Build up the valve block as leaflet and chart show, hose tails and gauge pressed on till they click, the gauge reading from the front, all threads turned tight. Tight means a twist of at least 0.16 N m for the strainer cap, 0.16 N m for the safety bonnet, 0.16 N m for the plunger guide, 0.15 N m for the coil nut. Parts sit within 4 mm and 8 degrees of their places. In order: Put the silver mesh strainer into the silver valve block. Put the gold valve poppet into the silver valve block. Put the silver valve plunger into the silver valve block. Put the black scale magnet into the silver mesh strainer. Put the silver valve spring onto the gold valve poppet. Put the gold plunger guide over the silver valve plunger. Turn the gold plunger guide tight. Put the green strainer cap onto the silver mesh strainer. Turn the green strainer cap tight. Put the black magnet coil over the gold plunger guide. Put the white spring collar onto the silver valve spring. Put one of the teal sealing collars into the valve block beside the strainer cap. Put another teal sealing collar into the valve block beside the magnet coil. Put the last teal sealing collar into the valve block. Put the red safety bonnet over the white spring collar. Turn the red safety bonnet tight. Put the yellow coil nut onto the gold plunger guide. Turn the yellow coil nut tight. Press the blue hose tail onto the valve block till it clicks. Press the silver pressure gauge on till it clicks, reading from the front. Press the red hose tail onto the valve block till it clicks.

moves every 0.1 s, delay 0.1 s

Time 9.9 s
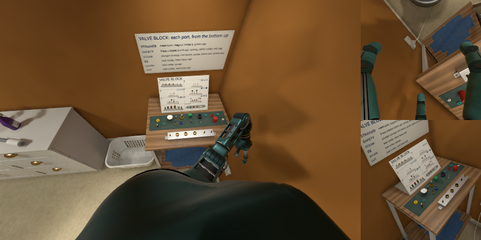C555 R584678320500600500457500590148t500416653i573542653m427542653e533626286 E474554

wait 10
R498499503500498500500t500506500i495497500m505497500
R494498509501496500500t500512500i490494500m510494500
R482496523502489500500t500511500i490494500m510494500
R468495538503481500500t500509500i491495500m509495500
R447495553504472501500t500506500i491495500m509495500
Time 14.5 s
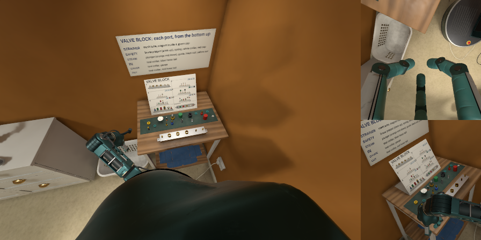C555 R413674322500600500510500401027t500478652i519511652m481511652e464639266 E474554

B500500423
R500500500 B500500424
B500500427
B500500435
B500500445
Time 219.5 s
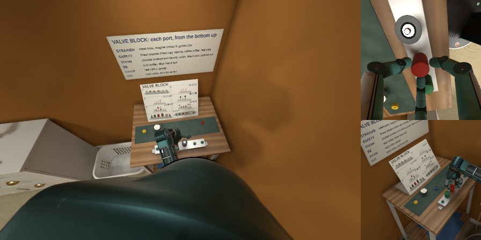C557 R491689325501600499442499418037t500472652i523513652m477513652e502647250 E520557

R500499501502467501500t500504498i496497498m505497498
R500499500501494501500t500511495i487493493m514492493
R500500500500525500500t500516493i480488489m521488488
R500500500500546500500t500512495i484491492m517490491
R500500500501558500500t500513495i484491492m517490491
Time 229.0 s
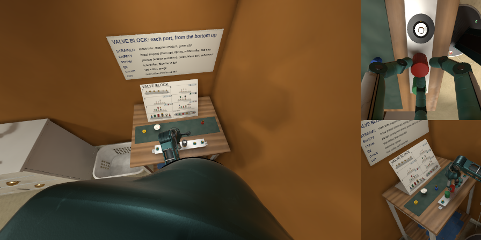C557 R491690325500600498475499403034t500474653i522513653m479512653e503648248 E520557

R500499500502485501500t500506497i492496496m509495496
R500500500500515500500t500514493i483490490m519489489
R500500499500541500500t500514493i482490490m520488489
R500500500500556500500
R500499500501560500500t500516493i482490490m521488488
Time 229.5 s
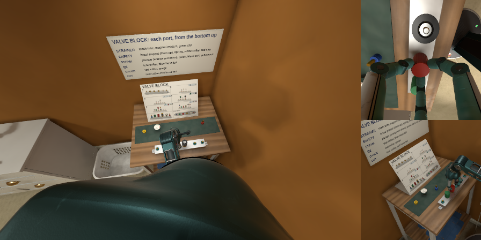C557 R491690325500600500463500407029t500476652i519511651m481511652e504648247 E520557

R500499500500561500500t500517492i481489489m522487487
R500499500500561499500t500516493i482490490m521488488
R500499501500545499500t500518492i479488489m524486486
R500499501500522499500t500520490i477487486m527484483
R501499500t500521490i476487486m526485484
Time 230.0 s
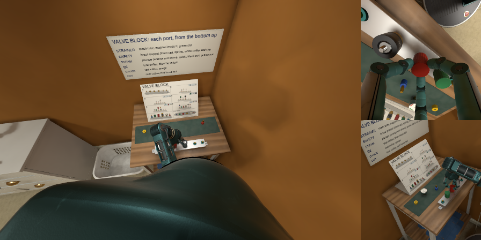C557 R491690325500600500404500473028t500476652i519511651m481511651e498646259 E520557

hold
Rt500519491i479488488m524486486
Rt500509497i490494496m511493495
Rt500499500i501500500m501500500
Rt500499500m499500500
Rt500498500i501501500m499500500
Ri501501499m499501499
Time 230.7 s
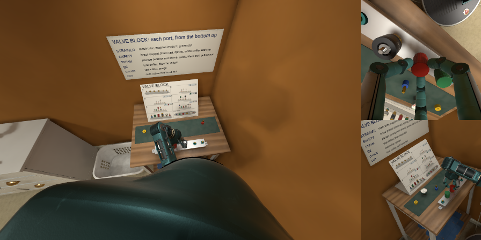C557 R491689325500600500403501475032t500475652i520512651m479512652e498646261 E520557

Rt500497499i503501499m498501499
hold
Rt500499500i502501500
Rt500499501m498501501
Rt500499501i502501502m498501501
R500495500500498500500m498501501
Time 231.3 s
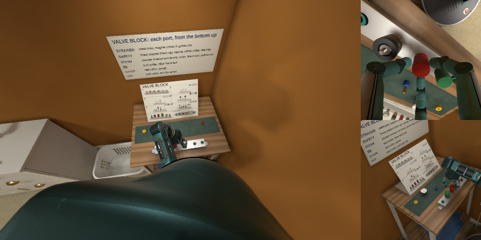C557 R491689325500600500403500476038t500472652i523513651m477513651e498646261 E520557

R499489500500497500500t500501500m500500501
R497480501500494500500i498499499m503499499
R494474503500492500500t500500501i499500500m501500500
R483479510500487500500t500501500
R468490518499482500500
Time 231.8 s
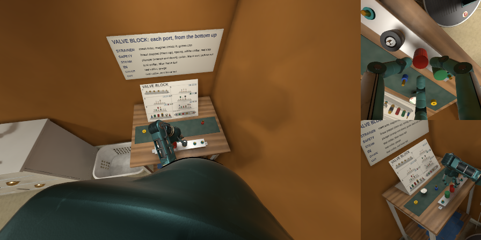C557 R490682326500600500405500468038t500472652i524514652m477513652e497645262 E520557

R453497526499476500500
R444500531500471500500
R439502533500467501500
R437505533500466501500
R438515534501466501500
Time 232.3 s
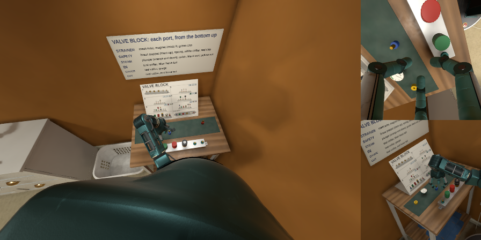C557 R467680339501600499428500430039t500473652i524514652m476514653e487640273 E520557

R439528534501466501500
R446536530501470501500
R455537524501476502500
R466533518501481502500
R477523512501488502500
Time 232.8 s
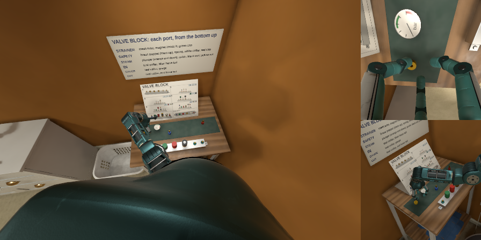C557 R440691354502600499471499404039t500473652i524514652m476514653e472629286 E520557

R488513506501494501500
R496506503501498501500
hold
hold
hold
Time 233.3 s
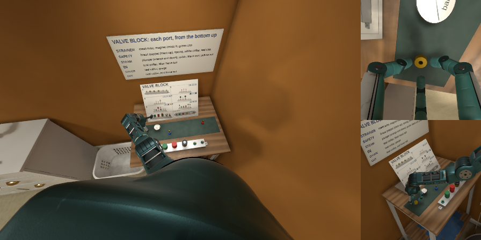C557 R431700358501600500487500401039t500473652i524514652m476514653e467623291 E520557

R500503500
R500506500
R500511500
R500514500t500502500i498499500m503499500
R500513499t500504500i496498500m504497500
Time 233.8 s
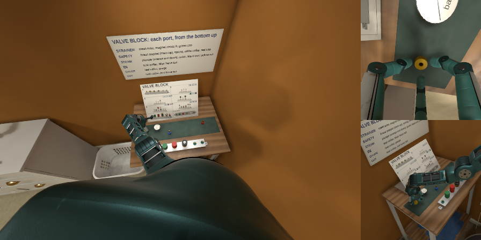C557 R431702358500600500486500401039t500473652i524514652m476514653e467622292 E520557

R500508500t500504500i496498500
R500504500500499500500t500504500i496498500m505497500
R500500500500498500500t500504500i496498500m505497500
Rt500504500i496498500m505497500
Rt500504500i496497500m505497500
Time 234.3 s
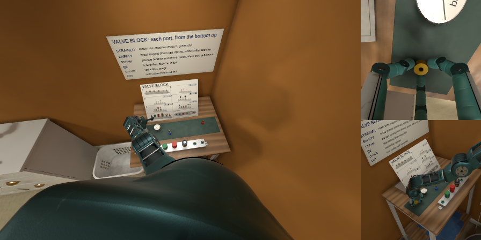C557 R431706358500600500487500401028t500478652i520512652m481511653e465619294 E520557

Rt500501500i498499499m503498499
Rt500505497i493496496m508495495
Rt500509495i488493493m513493492
R501498500t500511495i486492493m514492492
R502494500
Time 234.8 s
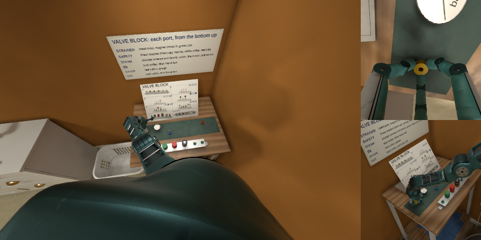C557 R432706358500600500488500401022t500480652i517510652m484509652e465619294 E520557

R507486498
R513480495
R521474492500501500500
R529470488
R535468486500501500500
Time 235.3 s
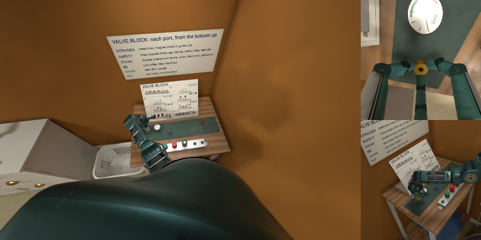C557 R436698357500600500488500401022t500481652i517510652m484509652e473629287 E520557

R544466483500502500500
R553462480
R561466476499502499500
R563476475499503499500
R563488475
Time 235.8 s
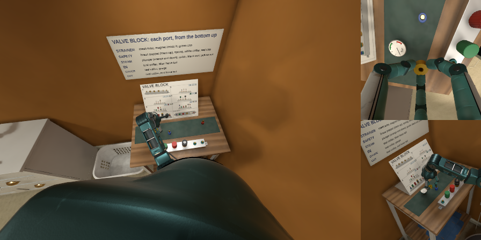C557 R463679346500600501484501401022t500481652i517510652m484509652e488641273 E520557

R563496476499503499500
R563499476499503499500
R562500476499503500500
R558501477499502500500
R550503481499502499500
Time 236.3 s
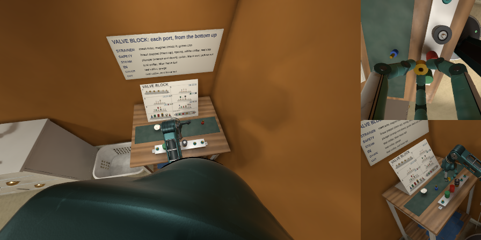C557 R495677333499600500480500402022t500481652i517510652m484509652e501646258 E520557

R536505486
R520508492500501499500
R509508497
hold
hold
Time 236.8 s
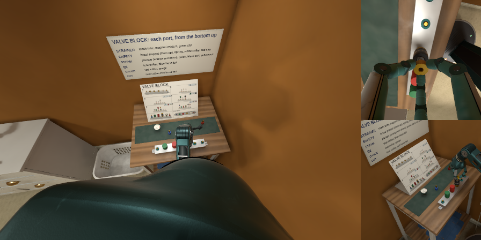C557 R508680327500600500478500402022t500481652i517510652m484509652e504647249 E520557

hold
R500502500
R500504500
R500505500
R500505500
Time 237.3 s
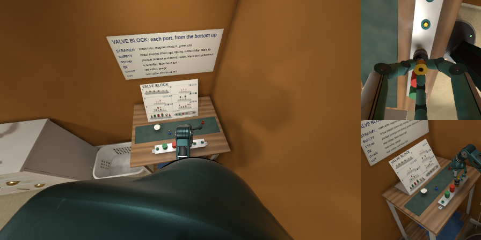C557 R508681328500600500478500402022t500481652i517510652m484509652e504647249 E520557

R500505500
R500505500
R500505500
R500505500
R500504500
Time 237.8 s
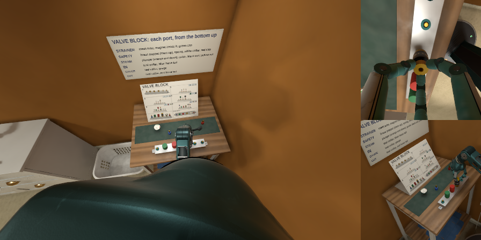C557 R508684327500600500478500402022t500481652i517510652m484509652e504648248 E520557

R500502500
R500502500
hold
R500500501
R500500500
hold
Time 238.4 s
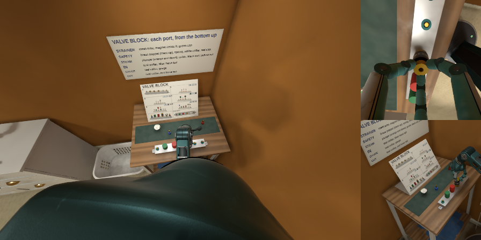C557 R508684328500600500478500402022t500481652i517510652m484509652e504648248 E520557

hold
hold
hold
R500501500500524500500
R500501500500548500500t500516492i481488489m520487487
R500501500500559500500t500521488i474485483m527483481
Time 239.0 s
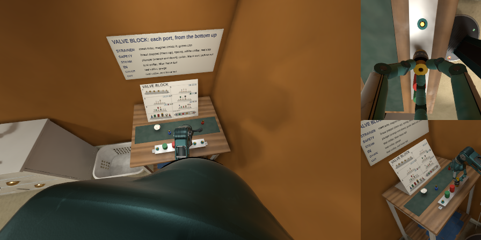C557 R508684328500600500458500409021t500481652i517510652m484509652e504647249 E520557

R500501500500560500500t500517492i480488488m521487487
R500500500499561500500t500505498i493496497m507495497
R500500500499557499500t500499500i501501500m499500500
R500499500500536499500t500498500i502501500m499501500
R500498500500509499500t500498500i502501500m499501500
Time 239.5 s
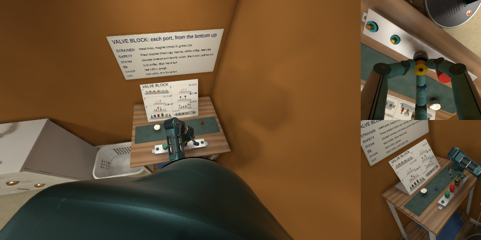C557 R508684327500600500401500489024t500480652i518510652m483510653e501646262 E520557

R500498500500477500500t500498500i502501500m498501500
R500499499499453501500t500496500i503502500m497502500
R500500499499442501500
R500500500500440500500t500502501i498499501m503498500
R500500500501439500500
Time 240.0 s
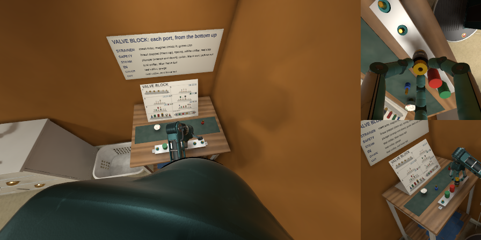C557 R508684328500600498424499434032t500475652i521512652m480512653e503647256 E520557

R500500500501443501500t500504500i496498500
R500499501502464501500t500502499i497498499m503498499
R501500500501491501500t500510495i487493493m513492492
R501500499500523500500t500517491i478487486m523487485
R500500500500546500500t500515493i482489489m521488488
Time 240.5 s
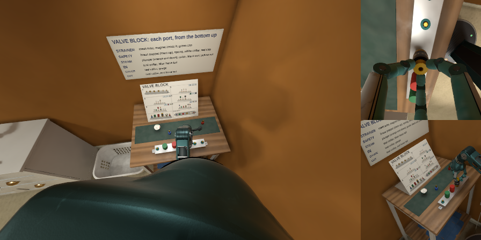C557 R508684327500600499473499404022t500480651i516509651m483510652e504647248 E520557

R500499500500558500500t500516492i481489488m522487486
R501499500500561500500t500513494i484491491m518490490
R501499500500561499500t500505498i494497497m506496497
R501499500500556499500t500499500i501500500m499500500
R501499500500535499500t500498500m499501500
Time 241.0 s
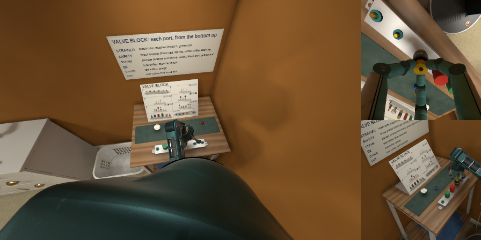C557 R508684327499600500407499463021t500480651i516509651m484509652e502646258 E520557

R500499499500509500500t500498500i501501500m499501500
R500500499499478500500t500498500i501501500m499501500
R500500499499453500500t500497500i502501500m498501500
R500500499500441500500t500499500
R500500500501439501500t500501501i499499501m502499500
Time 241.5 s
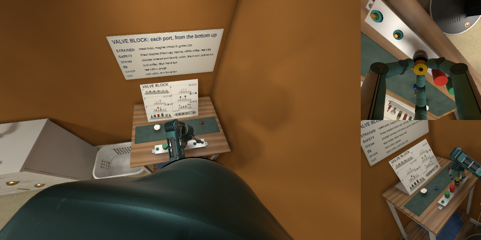C557 R508684327500600499412500452029t500476651i519511652m481511652e502646259 E520557

R500500500501439501500t500503501i497498501m504498500
R500499501501443500500t500503501
R500499501501464500500i499500500m501500500
R500500501501491500500t500508496i489494494m510494494
R500500500501522501500t500516492i479488487m521488487
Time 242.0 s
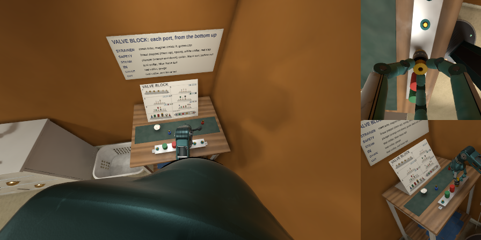C557 R508684327501600499477499403025t500478653i518510653m482510653e504647248 E520557

R499500500500546500500t500514492i481489488m520489488
R499499500500558500500t500515493i480489488m521488488
R499499500500561499500t500512494i484491491m517490490
R500499501500561499500t500504498i494497497m506497497
R500499501500557499500t500499500i501500500m499500500
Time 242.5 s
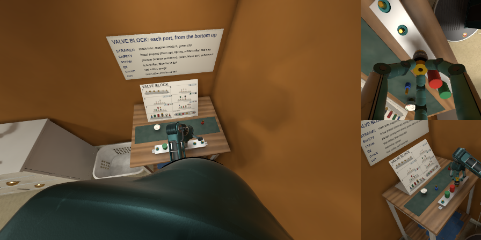C557 R508684327499600500418499443021t500481651i516509651m484509652e503647255 E520557

R500499501500536499500t500498500i501501500m499501500
R500499501500510500500t500498500i501501500m499501500
R500500500500478500500t500498500i501501500m498501500
R500500499499454500500t500497500i502501499m497502500
R500500499499442500500
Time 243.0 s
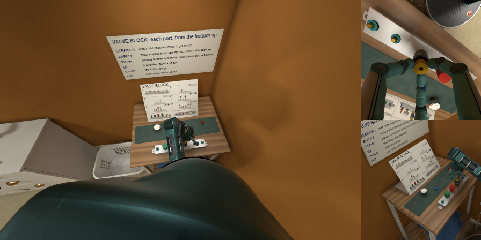C557 R508684327500600500404500471027t500477652i519511652m481511652e501646261 E520557

R501500499500440501500t500501501i499499501m502499501
R501500499501440501500t500503501i498499501
R500500500501443500500m504498500
R500499501501464500500t500502500i497498500
R500500500501491500500t500508496i490494495m511494494
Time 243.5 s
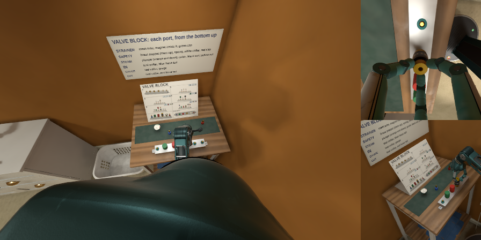C557 R508684328501600499474499403026t500478653i518510652m482510653e504647249 E520557

R500500500501523501500t500516492i480489488m521488487
R500500500500546501500i481489488
R500500500500558500500t500515492i481489488m521488487
R500499500500561499500t500512494i484491491m517490490
R500499500500561499500t500504499i495497498m506497498
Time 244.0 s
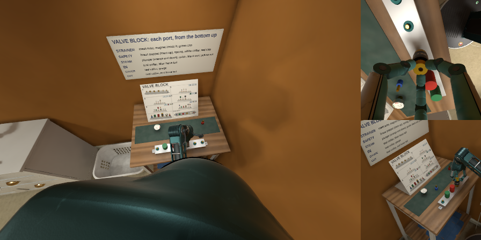C557 R508684327500600500424500434021t500481651i516509651m484509651e504647252 E520557

R500499500500557500500t500499500i501500500m499500500
R501499500500537500500t500499500i501501500m499501500
R501499500499515500500t500498500i501501500m499501500
Rt500498500i502501500m498501500
Rt500497500i502501500
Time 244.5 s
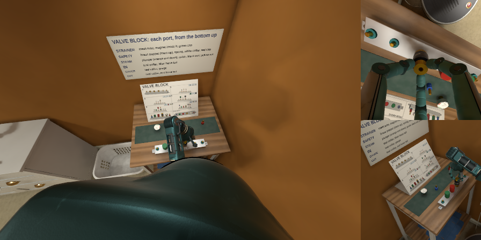C557 R508684327500600500400500495026t500478652i518510652m481511652e501645264 E520557

Rt500499500
R500501500500496500500i502501500m499501500
R500501500500476500500t500499500i502501500m498501500
R499500500500453500500i503502500m498501500
R500500499500441500500t500498501m498501500
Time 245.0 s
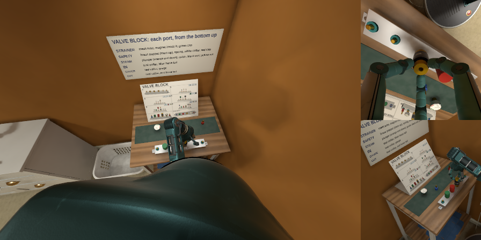C557 R508684327500600499404500473031t500476652i521512652m479512652e501645262 E520557

R501500499501438500500t500501501i499499501m502499500
R501500499501438501500t500504501i497498501m504498500
R500499500501443501500t500505500
R500499501501464500500t500505500i495497500m504498500
R500500501501491500500t500504498i496497498m504498498
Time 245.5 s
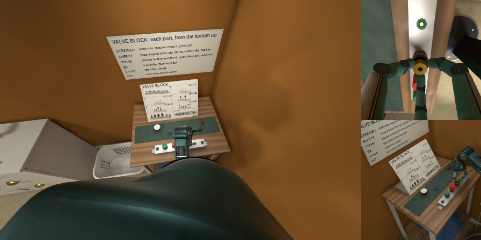C557 R508684328500600499474499403027t500478653i519511653m482511652e504647249 E520557

R499500500500523500500t500510495i488493493m512493494
R499500499500546500500t500515492i482489489m519489489
R499500500501558500500t500516492i481489488m520488488
R499499500501561500500t500513494i485491492m516491491
R499499500500562500500t500504499i495497498m505497498
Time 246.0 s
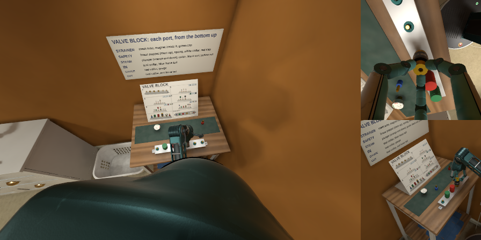C557 R508684327500600500425500434021t500481651i516509651m484510651e503647252 E520557

R500499501499557499500t500499500i501501500m499500500
R500499501499537499500t500498500i502501500m499501500
R500499501500510499500t500498500i502501500m498501500
R500500500500478500500t500497500i502501500m498501500
R500500499499454500500t500497500i502501500m497502500
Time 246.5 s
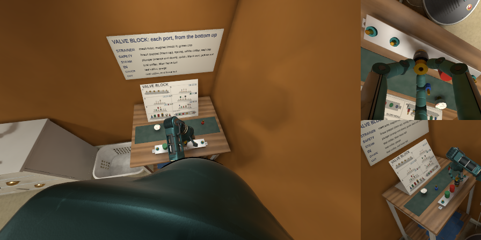C557 R508684327500600500401500488027t500478652i519511652m482511652e501645263 E520557

R500500498499442500500
R500500499500440500500t500502501i499499501m501499501
R500500500501440501500t500504501i497498501m503498501
R501500500501444501500t500504500
R501499501501465501500t500503499i498499499m502499499
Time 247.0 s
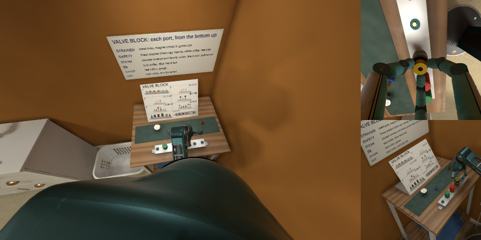C557 R508684327500600499450499414028t500477653i519511653m481511653e504647251 E520557

R500500500501491500500t500509495i490494494m510494494
R500500500500522500500t500516492i480489488m520488488
R500500499500546500500
R500499500500558500500t500515493i481489489m520489488
R500499500500561499500t500512494i485491491m516491491
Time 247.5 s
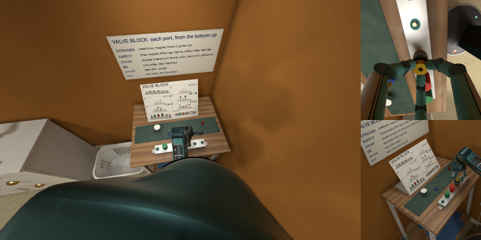C557 R508684327500600500440499420021t500481651i516509651m483510651e504647250 E520557

R500499500500561499500t500504498i495497497m506497497
R500499500500556499500t500499500i501500500m499500500
R501499500500536500500t500499500i501501500m499501500
R500499500500509500500t500498500i501501500m499501500
R500500499499477500500t500498500i502501500m498501500
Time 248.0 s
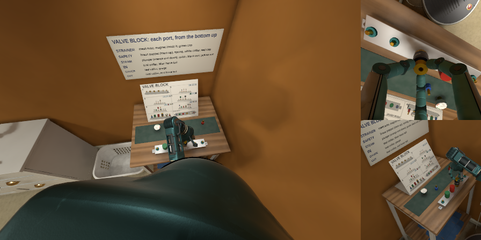C557 R508684327500600500400500493025t500479652i518510651m482511652e501645263 E520557

R500500499499453500500t500497500m498501500
R500500499500442500500t500498500
R500500500501440501500t500501501i499500501m501499501
R500500500501439501500t500503501i498499501m503498501
R501500500501443500500t500504501i497498501
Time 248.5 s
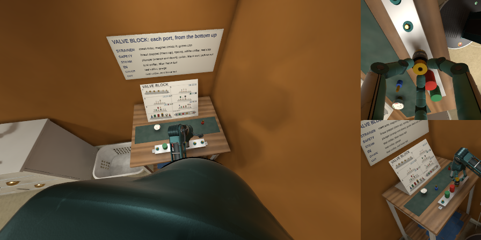C557 R508684327500600499440499420029t500477652i519511652m480511652e503647253 E520557

R500499501501464500500t500501500i499499500m501499500
R500500501501490501500t500507496i491495495m509495495
R499500500501522501500t500516492i481489489m519489489
R499500500500546500500t500516492i481489488m519489488
R499499500500559499500t500516492i481489488m520489488
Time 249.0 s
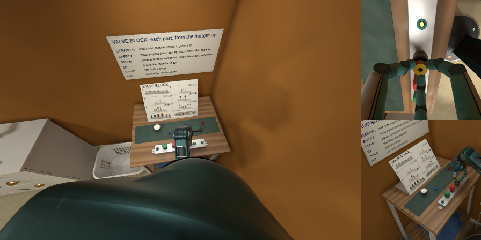C557 R508684327500600500458500409021t500480652i516509651m484509652e504647248 E520557

R499499500500562499500t500513494i484491491m516491491
R499499500500562499500t500504499i495497498m506497498
R500499501500557500500t500499500i501500500m499500500
R500499501500537499500t500498500i501501500m499501500
R500499501500510499500t500498500i501501500m498501500
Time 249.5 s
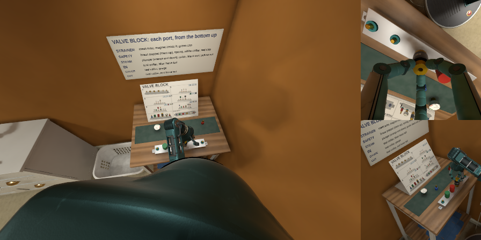C557 R508684327499600500401499488024t500479652i517510652m482510652e502646261 E520557

R500499500499478500500t500498500i501501500m498501500
R500500499499454501500t500497500i502501500m497502500
R501500499500442500500i502501499m498501500
R501500499501439500500t500502500i498499500m502499500
R500500499501439500500t500504501
